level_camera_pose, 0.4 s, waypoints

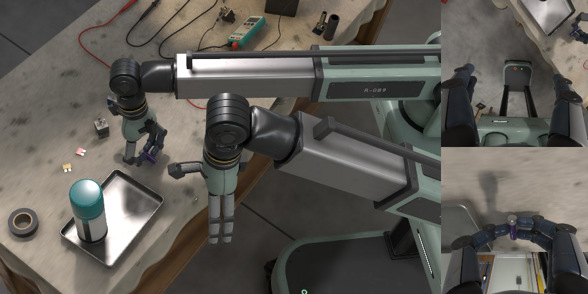R -54 1280 781, 19 97 -17, 57 3 82, 8, tips 0 -15 129, 12 11 130, -12 10 131. L 78 998 527, 0 100 0, -14 0 99, 126, tips 0 75 145, 12 -74 147, -12 -74 147. Camera 1305, 8 84 54, 100 -9 0
R487820445519597483557503582008t500500500i500500500m500500500 L520749382500600500486500599126t500500500i500500500m500500500

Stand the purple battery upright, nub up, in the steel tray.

R485808442483597483530521593000t500505498i500496498m500496498
